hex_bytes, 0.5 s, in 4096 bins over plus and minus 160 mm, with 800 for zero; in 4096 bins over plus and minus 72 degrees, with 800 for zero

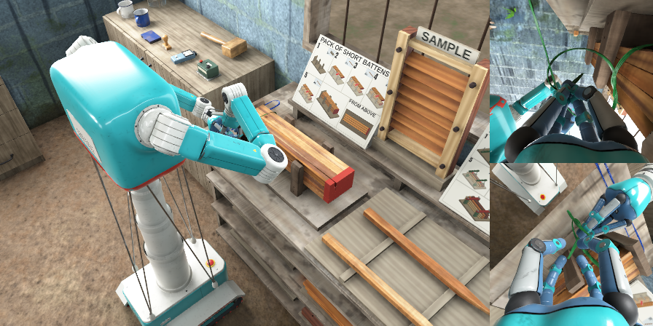R -115 1092 1242, -13 97 21, 73 -5 68, 28, tips 0 -21 123, 20 0 123, 0 20 123, -20 0 123. L -125 1154 1287, 58 7 -81, 49 77 41, 0, tips 0 1 123, 7 0 128, 0 -5 127, -7 0 128. Base. Camera 2093, -4 71 70, 100 6 0

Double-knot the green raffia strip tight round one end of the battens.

66C7AE75D743A1B76BC74800800800800800800800800800800800800800800800800800800FFF800800800800800800800800800800800800800800800
